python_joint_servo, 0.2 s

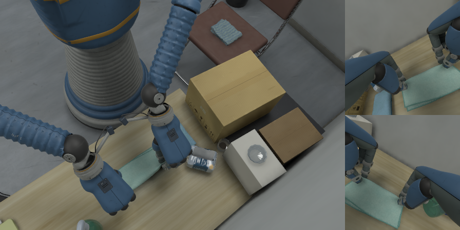R joints 80 51 81 86 -121 -42 51, 806 -360 785, -1 8 -100, 100 3 -1, 0, tips 27 59 199, 31 84 200, 11 72 101, -19 69 90. L joints 99 -13 44 63 76 42 -82, 799 -167 785, 0 -9 -100, -100 -4 1, 0, tips 28 -59 199, 31 -86 201, 11 -72 101, -19 -69 90. Torso joints 260. Camera 1036 -417 1915, -30 32 -90, 61 79 7
right.servo_j([1.395, 0.895, 1.410, 1.509, -2.120, -0.728, 0.890])
right.gripper.move(0.000)
right.move_thumb(0.027, 0.059, 0.199)
right.move_index(0.031, 0.084, 0.200)
right.move_middle(0.011, 0.072, 0.101)
right.move_ring(-0.019, 0.069, 0.090)
left.servo_j([1.721, -0.219, 0.767, 1.100, 1.328, 0.729, -1.429])
left.gripper.move(0.000)
left.move_thumb(0.028, -0.059, 0.199)
left.move_index(0.031, -0.086, 0.201)
left.move_middle(0.011, -0.072, 0.101)
left.move_ring(-0.019, -0.069, 0.090)
torso.move(0.260)

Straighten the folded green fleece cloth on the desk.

right.servo_j([1.395, 0.895, 1.410, 1.509, -2.121, -0.729, 0.891])
right.move_thumb(0.027, 0.071, 0.195)
right.move_index(0.032, 0.076, 0.197)
right.move_middle(0.011, 0.071, 0.106)
right.move_ring(-0.019, 0.067, 0.094)
left.move_thumb(0.028, -0.069, 0.194)
left.move_index(0.032, -0.077, 0.197)
left.move_middle(0.011, -0.071, 0.106)
left.move_ring(-0.019, -0.067, 0.094)
